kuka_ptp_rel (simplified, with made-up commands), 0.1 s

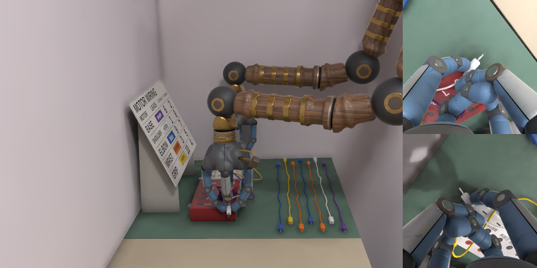R joints 29 17 -26 80 7 -95 -94, 649 -340 52, 0 -1 -100, 0 100 -1, 0, tips 0 17 150, 14 0 178, 0 -24 112, -14 0 178. L joints 9 17 -25 80 7 -95 -74, 648 138 52, 0 0 -100, 1 100 0, 0, tips 0 -17 151, 13 0 178, 0 24 112, -14 1 179. Torso joints 604. Base. Camera 522 1474 600, 14 -96 -25, -99 -12 -6

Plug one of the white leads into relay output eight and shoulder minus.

R: PTP_REL {A1 0.01, A2 0.04, A3 0.03, A4 -0.50, A5 0.01, A6 0.46, A7 -0.10}
L: PTP_REL {A1 0.12, A2 -0.05, A3 0.04, A4 -0.42, A5 -0.03, A6 0.46, A7 -0.21}
L: GRIP(0.5)
